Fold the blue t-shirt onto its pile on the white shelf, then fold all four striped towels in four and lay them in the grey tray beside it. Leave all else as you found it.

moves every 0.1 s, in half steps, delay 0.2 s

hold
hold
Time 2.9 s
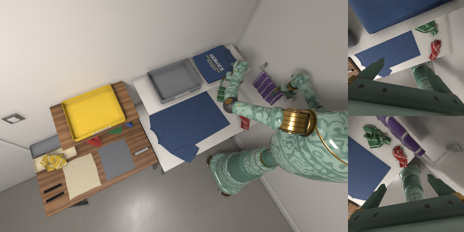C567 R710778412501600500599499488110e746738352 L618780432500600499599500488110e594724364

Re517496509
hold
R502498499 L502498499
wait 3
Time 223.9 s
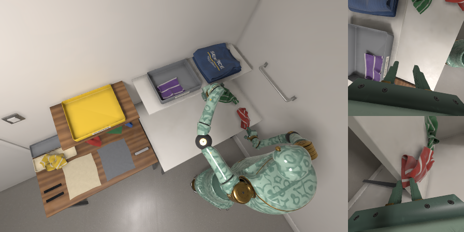C567 R704902395496553585498415553020e741809346 L568769402494594535544534417039e556743316

hold
hold
R500500500
R500500500500500500497
hold
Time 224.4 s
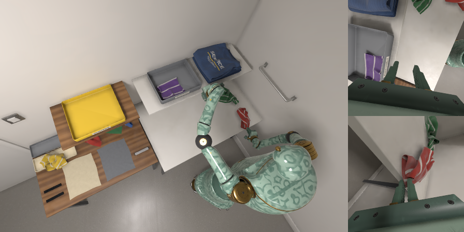C567 R704901394496553585498415553008e741809346 L568769402494594535544534417039e556743316

R500500500500500500497
hold
hold
R500498500500500500504
hold
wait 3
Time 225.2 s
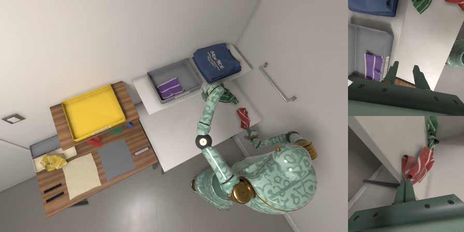C567 R704901395496553585497415553001e741809346 L568769402494594535544534417039e556743316

hold
R501486497496498500500
R500472496491496501500
R498464497491496501500
R495462496491496501500
R495460496491496501500
R496460498491496501500
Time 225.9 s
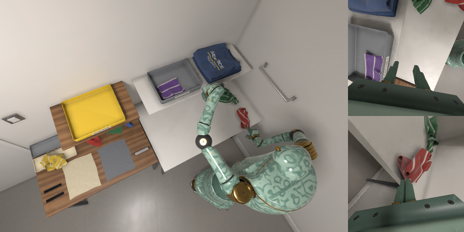C567 R704896394494558581496418558001e746804348 L568769402494594535544534417039e556743316

R495458496491496501500e524462518 L502500499503502494500
R494456497491494501500e523460519 L505502497504502486503
R492454498488494500500 L505504497504502484500
R487452498486492499500 L505502497503504482500
R482448501484490500500 L506506494503504482500
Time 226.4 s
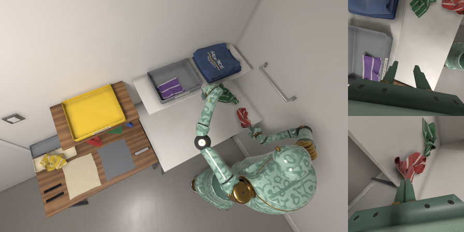C567 R702884393490565576494424565001e753794352 L569769401500593536545532417042e554744315

R479446503482490501500 L507510492504502484500
R475442505481490499500 L507512492504502484500
R471440505483492498500 L507512492503504482500
R467440507483492498500 L507514489504504484500
R466438508483490498500 L509518488504502484500
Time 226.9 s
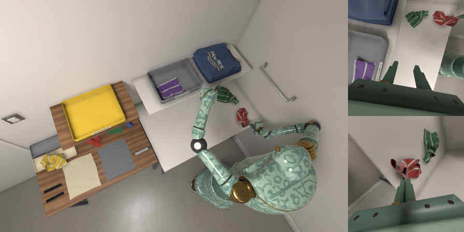C567 R697870394485576563488435575001e759781356 L570771400516590540548528417042e550749312

R465438507484490500500 L510520485503502482500
R465438507484492500500 L509520483503504482500
R464438505481492499500 L509522483504504484500
R465440504481492499500 L511524482504502484503
R465442500483490498500 L512526481503504482500
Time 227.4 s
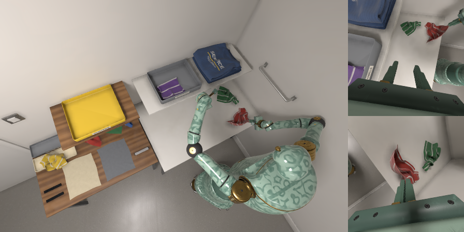C567 R687853396481585549481448583001e761772359 L573777396531585542549523416042e545757307

R466442497483490498500e488476519 L511528480503504482500
R468446493486492499500e486476520 L510530478503504485500
R468446493490494499500e487484517 L511532475503504485500
R468446493493494500500 L514534476503502482500
R465444492491494501500 L513536474503502482500
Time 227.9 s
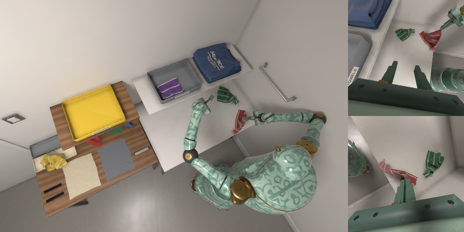C567 R678838395478591535474460588001e758766364 L576785391545578544550518415045e541767301

R464446491491494501500 L513538474504504484500
R463448489492494498500 L513538474504504484500
R462448487492494498500 L513540471503504482500
R461448488493494500500 L512542470503504482503
R461448488491494501500 L514544469504502484500
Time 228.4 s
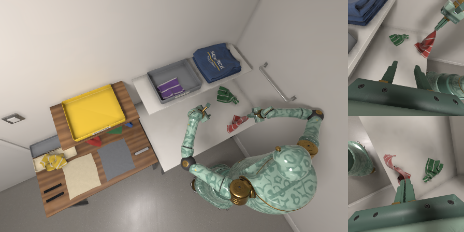C567 R669823393477594527469467589001e753763369 L579795385558568545551513415045e539779292

R460448486491494501500 L514544469504502484500
R459448485493492500500 L516546468503504482500
R458450483493492500500 L515548466503504482500
R457450481491494501500 L514550464504504484500
R455448482491494501500 L516552463504504484500
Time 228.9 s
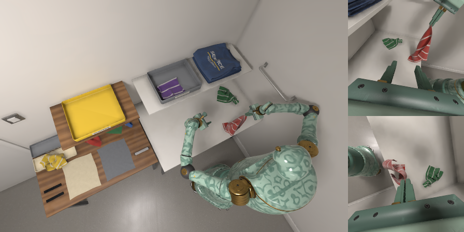C567 R658809389476595518463474589001e744759375 L583807376569556546550508414048e539791281

R457450481493494500500 L516552463503504482500
R455452478493494500500 L516554463503502482500
R454452476493494500500 L515556461504502484500
R454452476493494500500 L516556460504504484503
R454454476491494501500 L516558460504504484500
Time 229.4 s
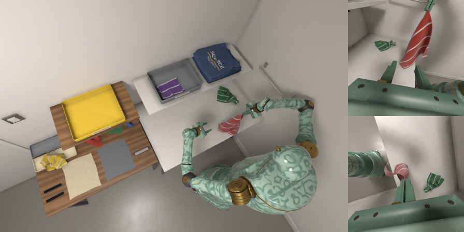C567 R645796384475596510458480589001e732753381 L587822366578542546549504413048e544802270

R456456477491494501500 L515556461503502485500
R472472484496496500500 L509534476501502490500
L504510491
hold
hold
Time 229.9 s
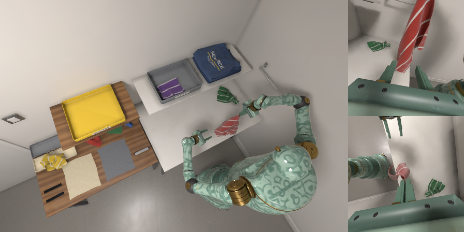C567 R635786379475597503454486588001e720746384 L590835358584531545547500412051e550810261

hold
hold
hold
hold
hold
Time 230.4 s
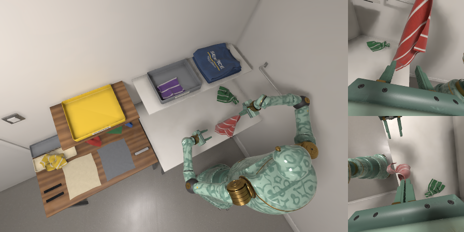C567 R635786379475597503454485588001e720746384 L590835358584531544547500412051e550810261

hold
hold
hold
hold
hold
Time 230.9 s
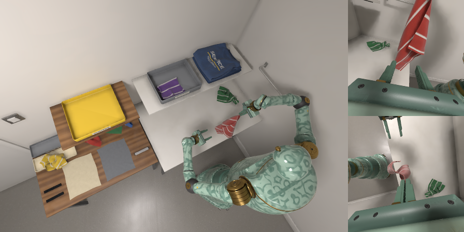C567 R635786379475597503454485588001e720746384 L590835358584531544547500412051e550810261

hold
hold
hold
hold
hold
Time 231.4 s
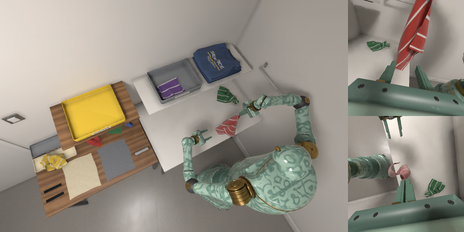C567 R635786379475597503454485588001e720746384 L590835358584531544547500412051e550810261

hold
hold
hold
hold
hold
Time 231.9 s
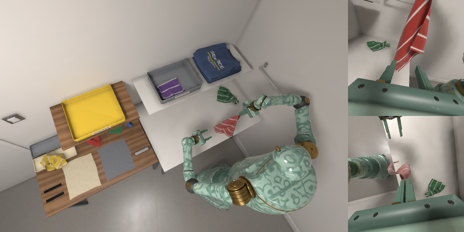C567 R635786379475597503454485588001e720746384 L590835358584531544547500412051e550810261

hold
hold
hold
hold
hold
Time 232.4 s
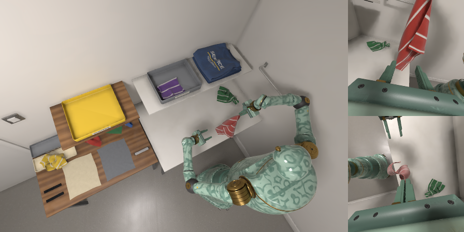C567 R635786379475597503454485588001e720746384 L590835358584531544547500412051e550810261

hold
hold
hold
hold
hold
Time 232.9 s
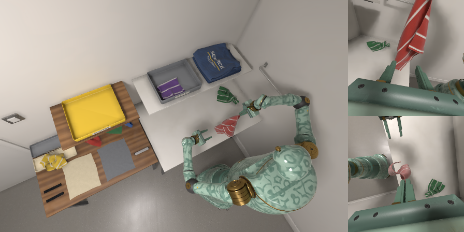C567 R635786379475597503454485588001e720746384 L590835358584531544547500412051e550810261

hold
hold
hold
hold
hold
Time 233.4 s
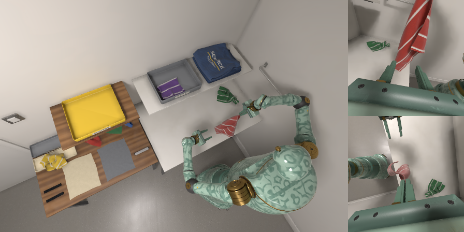C567 R635786379475597503454485588001e720746384 L590835358584531544547500412051e550810261

hold
hold
hold
hold
hold
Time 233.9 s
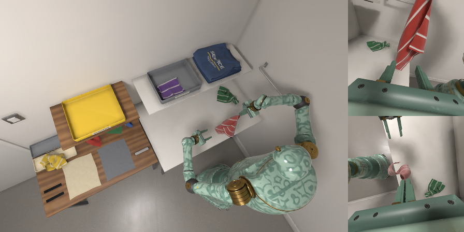C567 R635786379475597503454485588001e720746384 L590835358584531544547500412051e550810261

hold
hold
hold
hold
hold
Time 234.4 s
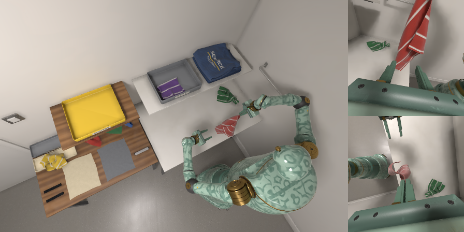C567 R635786379475597503454485588001e720746384 L590835358584531544547500412051e550810261

hold
hold
hold
hold
hold
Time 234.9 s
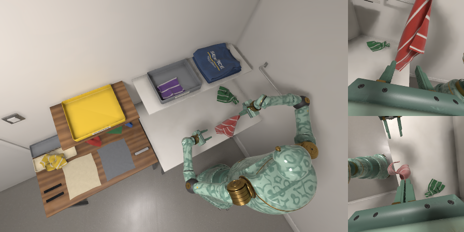C567 R635786379475597503454485588001e720746384 L590835358584531544547500412051e550810261

hold
hold
hold
hold
hold
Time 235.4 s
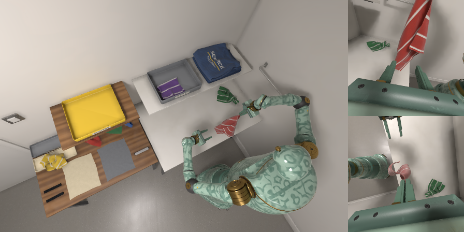C567 R635786379475597503454485588001e720746384 L590835358584531544547500412051e550810261

hold
hold
R494498501500486500500 L502498499500500500497
R486498504500474500500 L503498498
R483500503500468500500 L505498497
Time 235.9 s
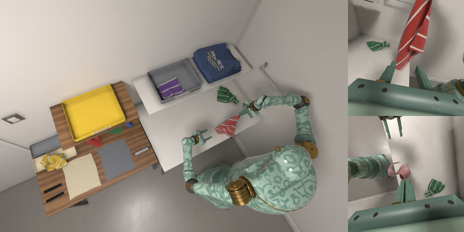C567 R635786379475597503453485587001e720746384 L590835358584531544547500412051e550810261

R482500501500468500500 L505498497500500500497
R485500502500470500500 L507498496
R485498502500470500500 L508498498
R487498501500470500500 L508498498
R488500503500470500500 L508498498
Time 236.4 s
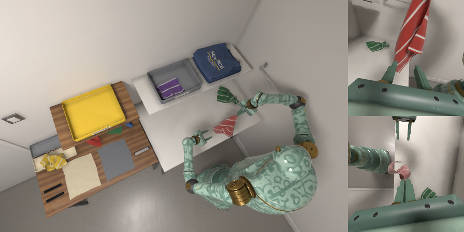C567 R631786380476597495430486570001e715748385 L591834357584531544547500412045e550810260

R488500503500470500500 L510498497499502498500
R489498502500470500500 L512498497499506498496
R489498502501468502500 L513498499499506498500
R492500502501468502500 L513498499499506498500
R492500502500470500500 L514498501499506498500
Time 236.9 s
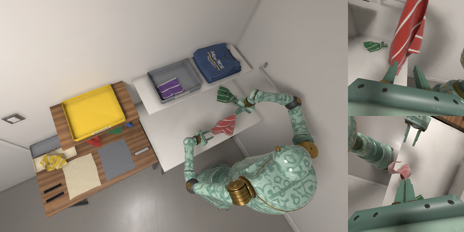C567 R627786381478597488413486547001e710750386 L594834357585531542544499410041e550811261

R491498501500470500500 L517498502499506498500
R493498500500470500500 L519498501499506498500
R496498500500470500500 L519498501499506498497
R496500500500468500500 L520496502499506498500
R496500500500470500500 L523496503499506498500
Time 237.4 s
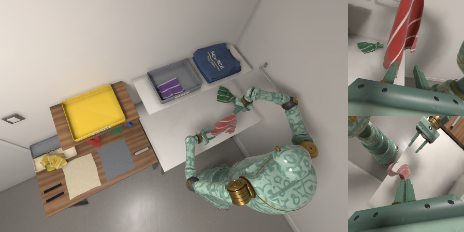C567 R625786381482597482403486521001e705752386 L598834357588530537539498408041e551811264

R496500500502470499500 L524498505499506498500
R497498499502470499500 L524498505499506498500
R499498498500468500500 L526498505501506497500
R500498500500470500500 L526498505502506499496
R500500500500470500500 L529498506500506500500
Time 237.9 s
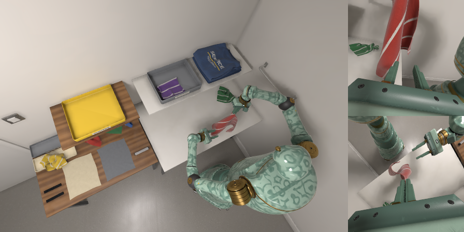C567 R624786382488597478401486492001e700753385 L605833358591528532534496406038e553811268

R501500497500472500500 L530498508499506498500
R502500499500482500500 L530498508499506498500
L532496507499506498500
L532496507499506498500
L530498508499506498497
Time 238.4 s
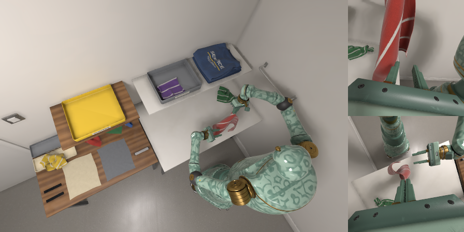C567 R624786382494597476406486470001e696753385 L613833360593527526528496404034e557812273

L519498505
hold
hold
L499500498
hold
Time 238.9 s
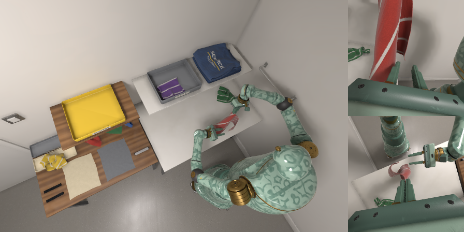C567 R624786382493597476406486470001e696753385 L618832362594526523525495403031e559813277

hold
hold
hold
R501498497
hold
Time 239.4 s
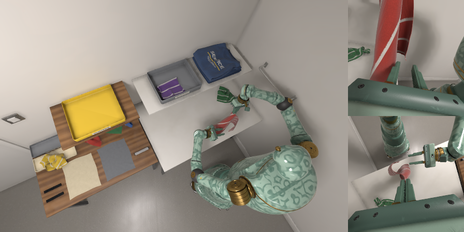C567 R624786382493597476406486470001e696753385 L618832362594526523525495403031e559813277

hold
hold
hold
hold
hold
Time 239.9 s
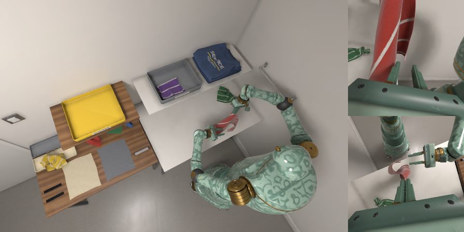C567 R624786382493597476406486470001e696753385 L618832362594526523525495403031e559813277

hold
hold
hold
hold
hold
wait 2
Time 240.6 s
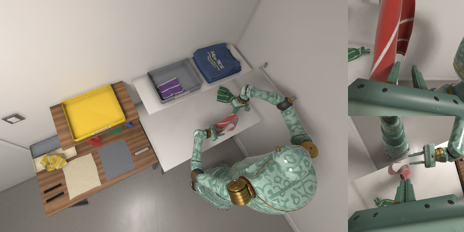C567 R624786382493597476406486470001e696753385 L618832362594526523525495403031e559813277

hold
hold
hold
hold
hold
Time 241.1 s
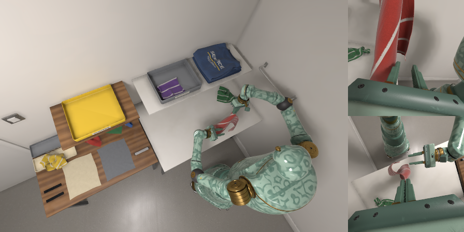C567 R624786382493597476406486470001e696753385 L618832362594526523525495403031e559813277

hold
hold
hold
L524506505
L547512510
L553514511
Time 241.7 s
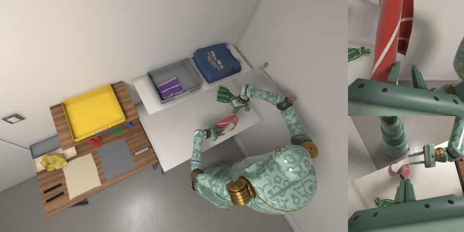C567 R624786381493597476406486470001e696753385 L618832362594526523525495403031e559813277

L547512510
L539512507
L534510506500500500497
R501500497 L528508504
L524504505
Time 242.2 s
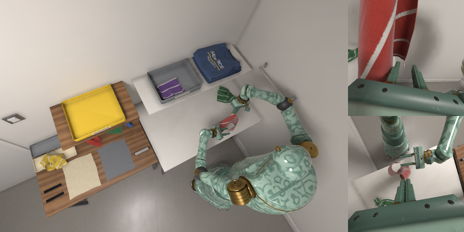C567 R624786382493597476406486470001e696753385 L631836365594526523525495403031e566815280

L515504503
L508502502
hold
hold
L502500499500500500493
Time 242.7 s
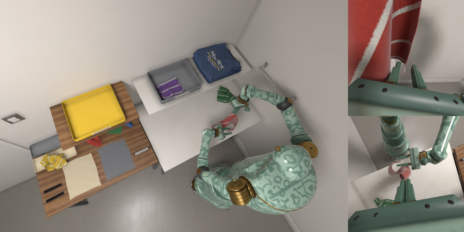C567 R624786381493597476406486470001e696753385 L635837366594526523525495403028e570816282

hold
L502500499500500500497
hold
L499498498500500500493
hold
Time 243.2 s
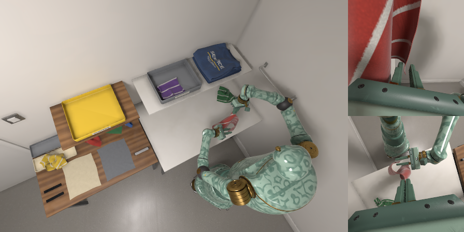C567 R624786381493597476406486470001e696753385 L635838366594526523525495403018e570816282

hold
L500500500500500500496
hold
L502498499500500500497
L502498499
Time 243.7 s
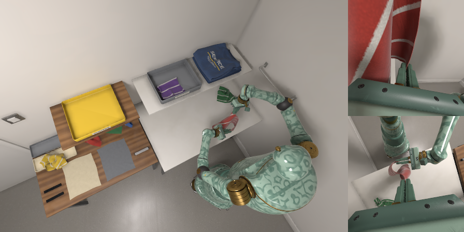C567 R624786381493597476406486470001e696753385 L635838366594526523525495403004e570816282

hold
hold
hold
L500500500500500500504
hold
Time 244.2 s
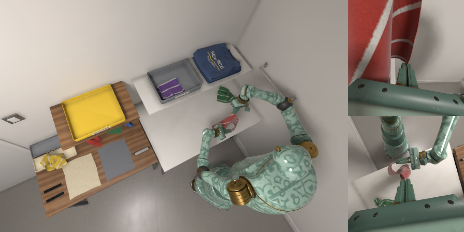C567 R624786381493597476406486470001e696753385 L635838366594526523525494403002e570816282

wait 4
R503498494499508498500 L489498485497498506500
R507498489496516498500 L478496471494498513500
R510498485496518498500 L473494465493500516500
R512498484496518498500 L473494465493500516500
R510500485495518496500 L472492468492500514500
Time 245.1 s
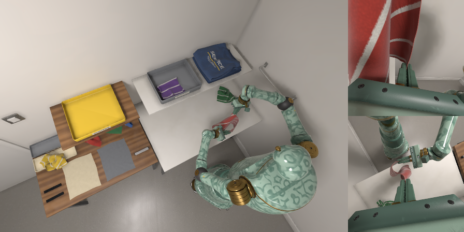C567 R625786380493596475403487478001e697752385 L632837362592533523526493404002e566816279

R510500485495518496500 L472490468492500514500
R510498485495520496500 L472488468493500516500
R511498482495520496500 L472488468493500516500
R512500481497520495500 L472488468493500516500
R513500483497520495500 L470486469491500517500
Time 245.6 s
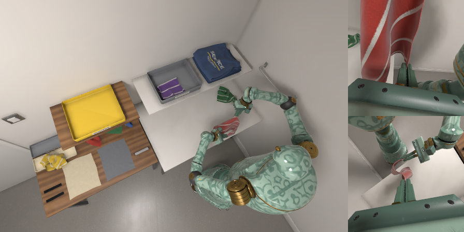C567 R628786376491596473401490496001e702751385 L624835354586547521528491405002e556811273

R511500482495522496500 L469484467489500518500
R511500482495524496500 L469480467489500518500
R512500481495524496500 L469476467489500518500
R514500480495524496500 L469474467490500519500
R514502480495524496500 L469472467490500519500
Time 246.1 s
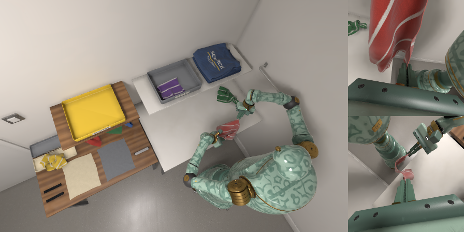C567 R630786371489595471402494517001e706750386 L616830345577562517531488406002e545804269

R513502479495524496500 L470472469490500519500
R511502480494524494500 L472472472490500519500
R512504481494524494500 L471472475490500519500
R514506480495524496500 L471472475490498519500
R514506480495526496500 L474470476489498518500
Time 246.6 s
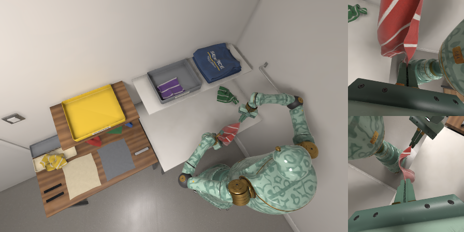C567 R634787366487594470408499539001e711749385 L608823337564576512534486407002e536793268

R513508479494526497500 L476470475488500519500
R512510481495524496500 L477470476489500520500
R512512481494524494500 L477470481490500519500
R512512481494524494500 L481470483490500519500
R513514479495524496500 L484472484490500519500
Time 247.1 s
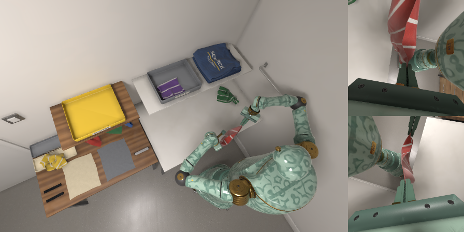C567 R637789361483594469419505559001e717749385 L601815331549587505538484409002e530782271

R515516478495524496500 L486472485490498519500
R516520477495524496500 L487472486490498519500
R516522477495524496500 L488472488490500519500e499462531
R515526478495524496500 L488474488489500520500e503464533
R513528479495524496500 L491476489489498520500e501460530
